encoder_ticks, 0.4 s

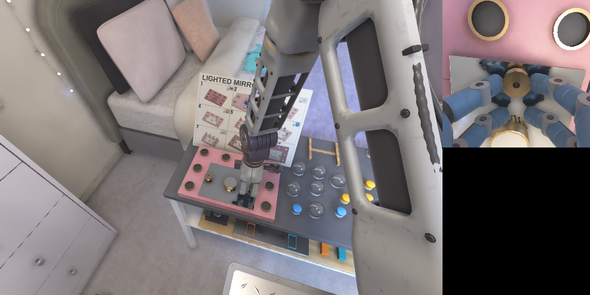R joints -31 43 127 -1 10 -155, 606 218 54, 0 0 -100, -99 -13 0, 23, tips 19 -19 147, 18 20 147, -18 15 146, -18 -15 146. Torso joints 485. Base. Camera 247 211 672, 62 18 -76, 28 -96 0
1694,2538,3490,2036,2166,279,23,19,-19,147,18,20,147,-18,15,146,-18,-15,146,485,0,0,2048

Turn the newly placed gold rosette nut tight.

1711,2542,3472,2047,2180,746,5,19,-7,142,18,1,140,-18,1,140,-18,-1,140,485,0,0,2048
